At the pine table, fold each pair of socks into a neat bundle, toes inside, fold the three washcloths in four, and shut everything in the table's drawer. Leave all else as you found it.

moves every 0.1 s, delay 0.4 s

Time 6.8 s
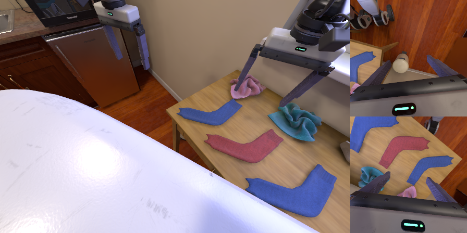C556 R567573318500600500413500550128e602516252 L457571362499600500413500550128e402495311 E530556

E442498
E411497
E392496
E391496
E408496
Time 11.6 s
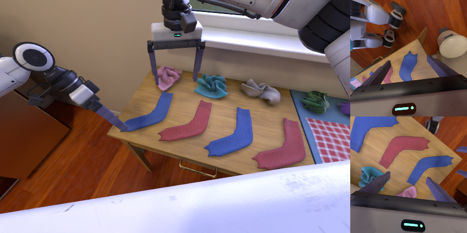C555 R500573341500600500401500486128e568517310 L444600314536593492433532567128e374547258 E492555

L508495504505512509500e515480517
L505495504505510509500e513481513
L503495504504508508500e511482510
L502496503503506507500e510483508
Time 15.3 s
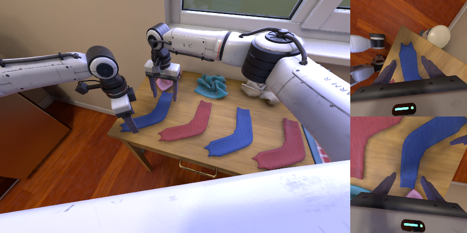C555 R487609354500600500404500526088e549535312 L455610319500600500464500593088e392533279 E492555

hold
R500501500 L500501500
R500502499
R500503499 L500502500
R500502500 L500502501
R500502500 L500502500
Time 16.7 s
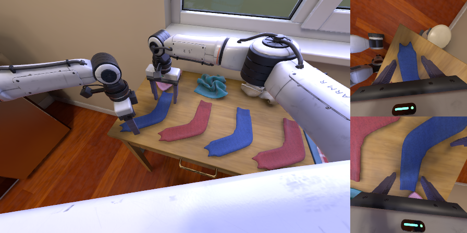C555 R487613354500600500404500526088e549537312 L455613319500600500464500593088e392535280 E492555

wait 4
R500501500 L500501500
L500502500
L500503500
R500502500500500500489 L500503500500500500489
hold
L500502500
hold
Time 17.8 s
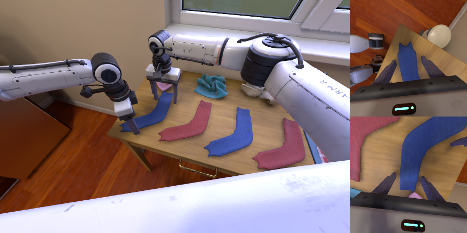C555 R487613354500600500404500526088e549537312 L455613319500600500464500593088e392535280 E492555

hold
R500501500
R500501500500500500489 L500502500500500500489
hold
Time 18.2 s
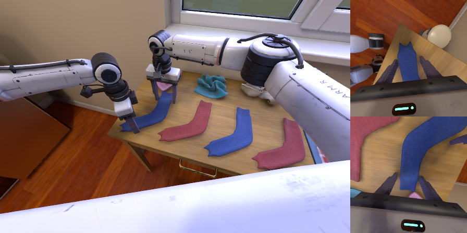C555 R487613354500600500404500526077e549537312 L455613319500600500464500593077e392535280 E492555

R500501500500500500489 L500502499500500500489
hold
R500501501500500500490 L499502500500500500490
hold
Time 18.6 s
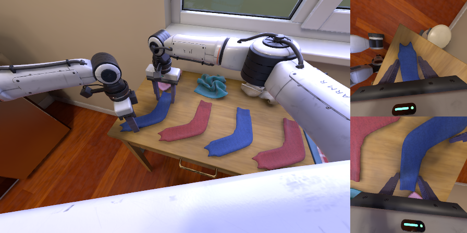C555 R487613354500600500404500526066e549537312 L455613319500600500464500593066e392535280 E492555

R500502500500500500497 L499502500500500500497
hold
R500501500500500500490 L500503500500500500490
hold
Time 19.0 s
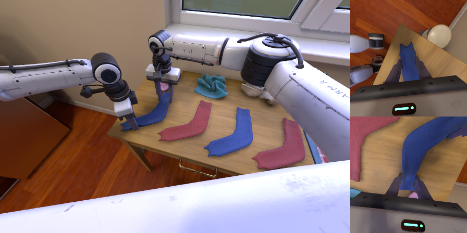C555 R487613354500600500403500526045e549537312 L455613319500600500464500593045e392535280 E492555

hold
hold
R499502501500500500490 L500502500500500500490
hold
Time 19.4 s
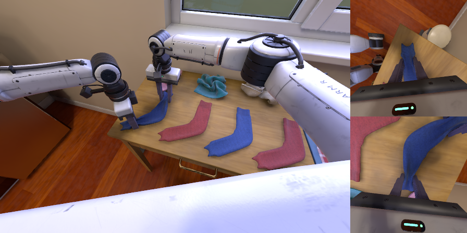C555 R487613354500600500403500526032e549537312 L455613319500600500464500593033e392535280 E492555

R500502500 L500503500500500500497
hold
hold
R500501500
R500501500500500500490 L500502501500500500490
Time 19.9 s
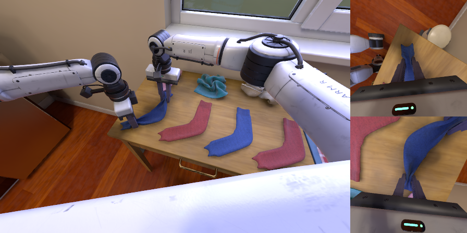C555 R487613354500600500403500526022e549537312 L455613319500600500464500593020e392535280 E492555

R500502500
hold
L500502500
hold
R500501501500500500497
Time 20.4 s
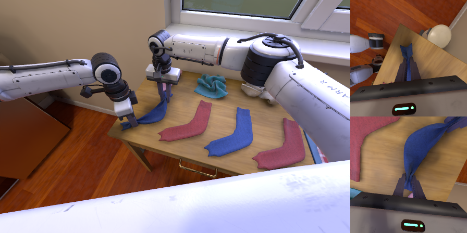C555 R487613354500600500403500526022e549537312 L455613319500600500464500593010e392535280 E492555

hold
R500502501 L500503500
R500502500500500500495 L500503500500500500495
R500502500500500500495 L500502500500500500495
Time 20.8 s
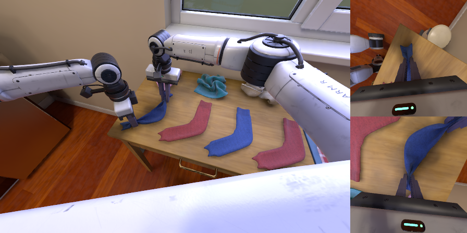C555 R487613354500600500403500526009e549537312 L455613319500600500464500593010e392535280 E492555

L500502500500500500495
hold
hold
hold
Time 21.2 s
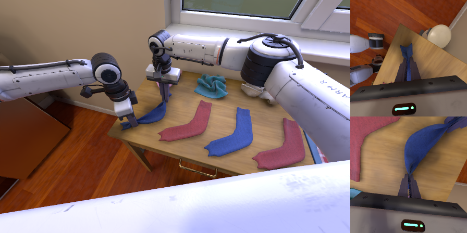C555 R487613354500600500403500526006e549537312 L455613319500600500464500593010e392535280 E492555

hold
R500501500 L499502500500500500490
hold
R500502500
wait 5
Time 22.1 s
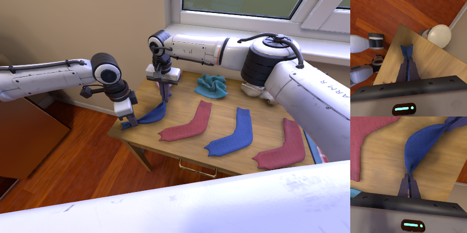C555 R487613354500600500403500526006e549537312 L455613319500600500464500593006e392535280 E492555

hold
R500494500 L499494501
R500486500 L499486501
R500478501 L500479500
R500476500 L501476499
R500475500 L500474500
R500475500 L500475500
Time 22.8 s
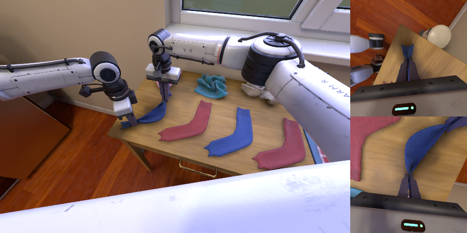C555 R487611353500600500403500526006e549536312 L455611319500600500464500593005e392535279 E492555

R500477500 L500478500
R500483500 L500483500
R500490500 L500490501
R500497500 L500497500
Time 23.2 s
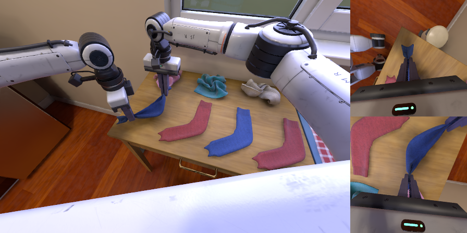C555 R487601353500600500403500526006e550531312 L455601319500600500464500593005e391530279 E492555

hold
hold
hold
hold
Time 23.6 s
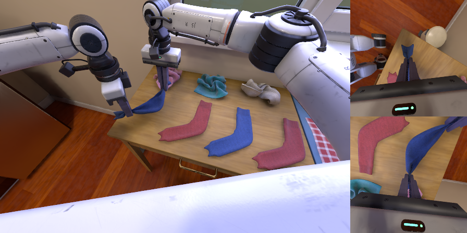C555 R487594353500600500403500526006e550527312 L455594319500600500464500593005e391527279 E492555

B500500496
B500500486
B500500471
L501500501 B500500456
R502500501 L502500501 B500500444
R502500500 B500500436
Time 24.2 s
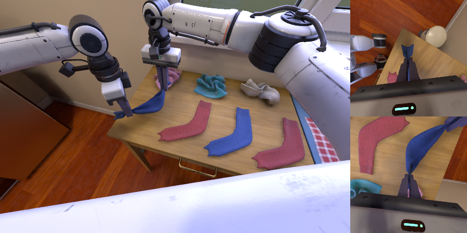C555 R487594353500600500403500526006e549527312 L455594319500600500464500593005e391527278 E492555

B500500432
B500500430
R500500500 B500500432
B500500438
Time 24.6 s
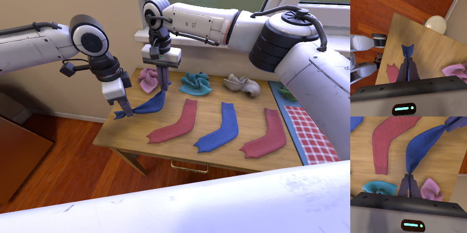C555 R488594354500600500403500526006e547527313 L455594319500600500464500593005e390527276 E492555

B500500448
B500500460
R499500500 B500500474
L499500499 B500500489
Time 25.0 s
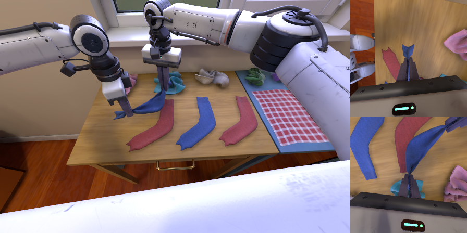C555 R488594354500600500403500526006e548527313 L455595319500600500464500593005e390527277 E492555

R498500499 L498500499
hold
hold
R501500501
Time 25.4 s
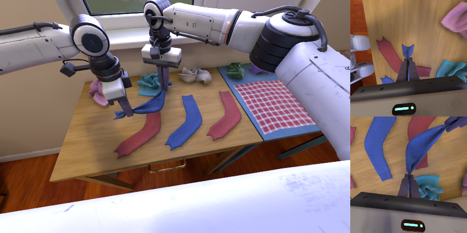C555 R487594354500600500403500526006e550528312 L455594319500600500464500593005e391527279 E492555

hold
hold
R508500499500498500500 L513500496500499500500
R517500497500497500500 L526500492500497500500
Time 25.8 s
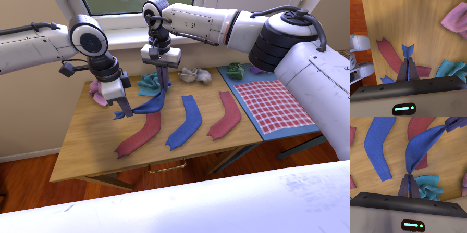C555 R487594353500600500403500526006e550527312 L455594319500600500464500593005e391527279 E492555

R523500497500496500500 L534500489500495500500
R524500496500495500500 L537501488500495500500
R525501496500494500500 L539501488500495500500
R527502496499493500500 L540501488500494499500e529496515
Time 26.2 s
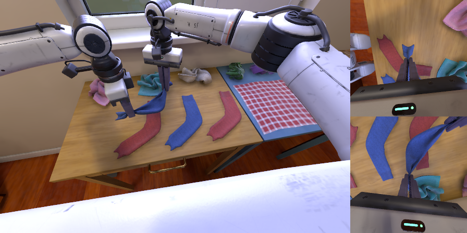C555 R490594353500600500403500524006e552527312 L459595318500600500463500593005e393527280 E492555

R527502496499493500500 L540502488500493499500
R525502496500493499500 L538503488500493500500
R523503496500493499500 L536504488500493500500
R521504496499492500500 L533504490500492499500
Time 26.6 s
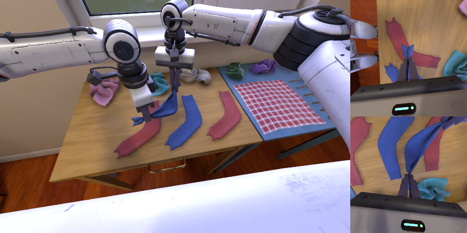C555 R500595352500600501401500516006e563527312 L475595313499600500455500589005e403527287 E492555

R519505497499492500500 L529504491500492499500
R516506498500493500500 L525505492500492499500
R513507498500493500500 L521506494500493500500
R510507498500492500500 L516507495500493500500
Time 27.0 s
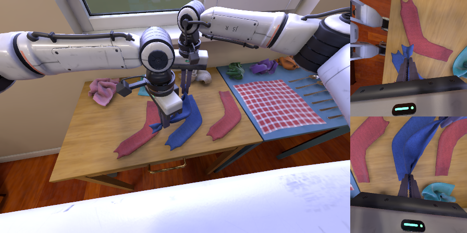C555 R511596350500600501400500505006e574528311 L492596307499600500445500584005e417526292 E492555

R508506499500493499500 L511507496500493499500
R505507500500493499500 L507507498500493499500
R503509500500495500500 L504509499500495500500
R501512500500497500500 L502511500500496500500
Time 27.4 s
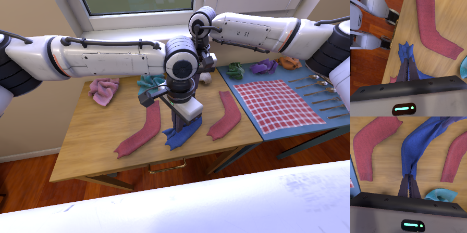C555 R518599349500600500400500493006e582529309 L502598304500600500436500577005e427528295 E492555

R500515500500498500500 L500515500
R500517500 L499517500e500505500
R500511500 L500511500
R500504500
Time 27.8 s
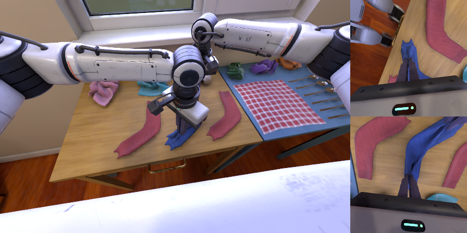C555 R520602348500600500401500485006e583531309 L505602303500600500429500571005e430530295 E492555

L500500500
hold
hold
R497501500 L497501500
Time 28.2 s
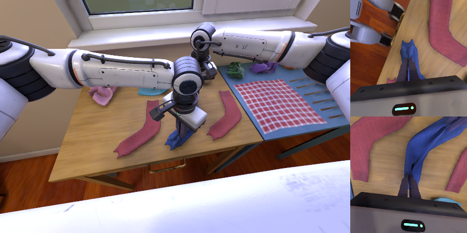C555 R520607348500600500401500483006e583533309 L505607303500600500428500570005e431531295 E492555

R494502499 L494502500
R494504499 L493504501
R496505499 L495506501
R498506500 L498506500
R499506500 L499506500
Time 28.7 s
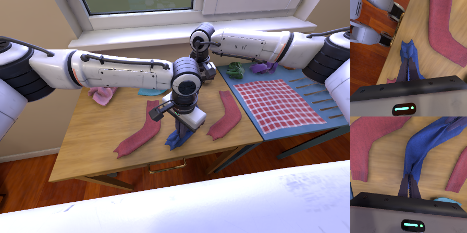C555 R519607348500600500401500483006e583534309 L504607303500600500428500570005e430531295 E492555

L500504500
hold
hold
hold
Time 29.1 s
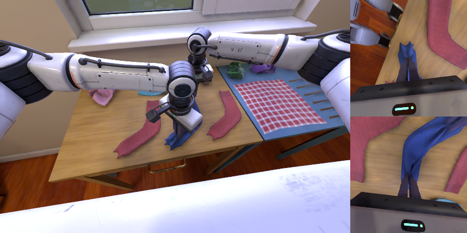C555 R518610348500600500401500483006e581535309 L502610304500600500428500570005e428533295 E492555

R500500500500500500513 L500500500500500500513
hold
hold
hold
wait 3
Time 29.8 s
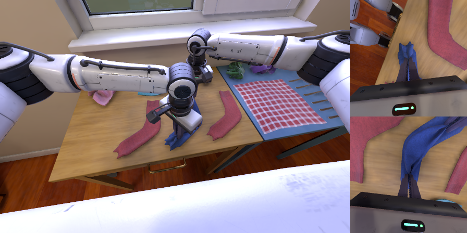C555 R517610348500600500401500483006e581535309 L502611304500600500429500570005e428533295 E492555

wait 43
R500500500500500500518 L500500500500500500518
hold
hold
hold
hold
hold
R500500500500500500518 L500500500500500500518
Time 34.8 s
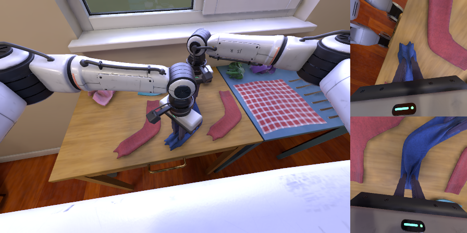C555 R517610348500600500401500483019e581535309 L502611304500600500428500570018e428533295 E492555

hold
hold
hold
R500500500500500500517 L500500500500500500518
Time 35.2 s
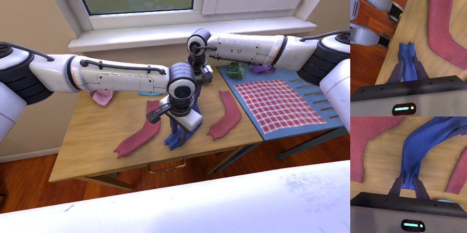C555 R517610348500600500401500483047e581535309 L502611304500600500428500570046e428533295 E492555

hold
hold
hold
R500500500500500500519 L500500500500500500518
hold
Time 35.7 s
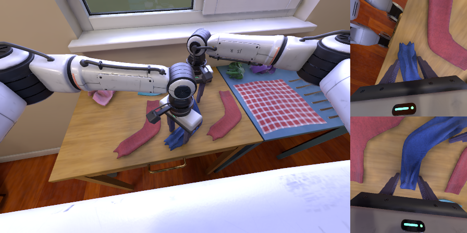C555 R517610348500600500401500483072e581535309 L502611304500600500428500570072e428533295 E492555

hold
hold
hold
hold
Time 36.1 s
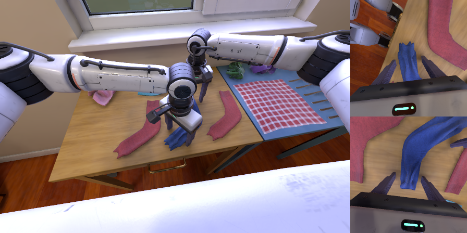C555 R517610348500600500401500483091e581535309 L502611304500600500428500570090e428533295 E492555

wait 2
R500492500 L500490500
R501482500 L500480499
R501475500 L500476499
R500472500 L499475499
R500471502e498482500 L495477497
R501471503e498484500 L491480495
R501475504e498489500 L490485493
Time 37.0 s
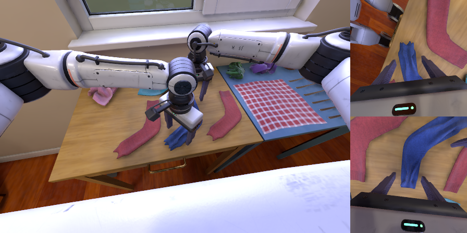C555 R518607348500600500401500483091e582533309 L502606304500600500428500570090e428531295 E492555

R502480504e498491500 L491490494
R501489503 L494495496
hold
hold
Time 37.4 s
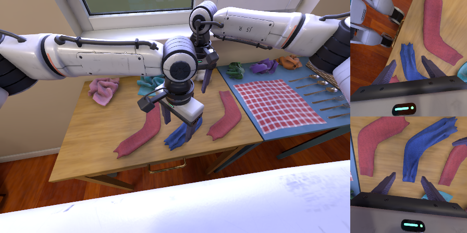C555 R518594349500600500401500483091e582527309 L500596302501600500428500570090e426526294 E492555

hold
R500500497501502500500 L491498499500499500500
R500500494502504499500 L481495498500498500500
R500500492503505498500 L475493497500497500500
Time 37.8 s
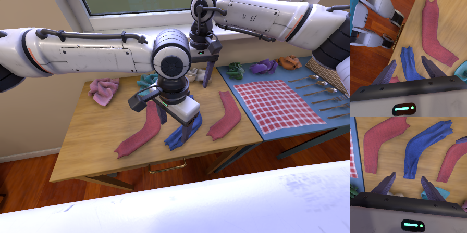C555 R518589350500600500401500483091e581525309 L498594300500600500428500570090e423525294 E492555

R500500491503505498500 L473493497500496500500
R500501490503506498500 L471492498500496501500
R499501489503507498500 L468491498499496501500
R499501488503507498500 L467491498499496500500
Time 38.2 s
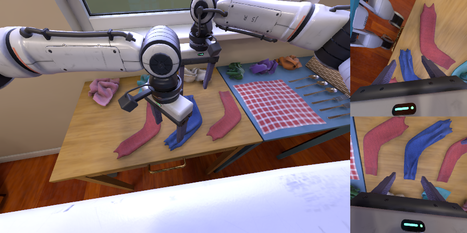C555 R518589348501600502401501487091e582525309 L492592300501600500427500568090e419524293 E492555

R498501487504507497500 L466491498500496500500e470493482
R497501486504508497500 L465491498500496501500
R496501485504508497500 L465491499499495501500
R496502484504508497500 L466492500499495501500
